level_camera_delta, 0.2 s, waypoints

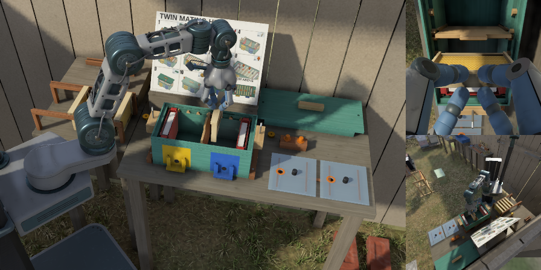R 71 973 1132, 0 100 0, 83 0 56, 22, tips 0 -21 157, 21 0 157, 0 20 157, -20 0 157. Base. Camera 1223, 1 70 71, 100 -2 0

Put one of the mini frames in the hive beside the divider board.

R500503500500500500485t500509496i485500493m500485493r512500494 B500500500
